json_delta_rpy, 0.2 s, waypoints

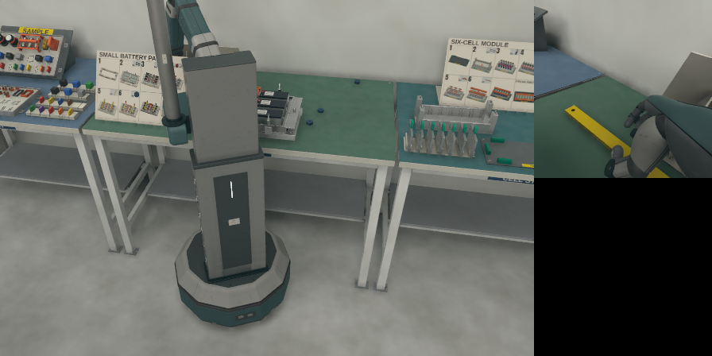R 640 179 886, 11 40 -91, 97 -26 1, 22, tips 17 21 106, 16 73 108, 6 44 74. Base. Camera -1541 209 1947, 76 -19 -63, -26 -97 -1

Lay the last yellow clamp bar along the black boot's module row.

{"arm": {"position": {"x": 2.5, "y": -1.6, "z": -13.6}, "rotation": {"roll": -0.1, "pitch": 0.0, "yaw": -0.1}, "grip": 0.24, "thumb": {"thumb_x": 0.0, "thumb_y": -0.1, "thumb_z": 0.0}, "index": {"index_x": -0.2, "index_y": -0.1, "index_z": 0.0}, "middle": {"middle_x": 0.0, "middle_y": 0.0, "middle_z": -0.2}}}
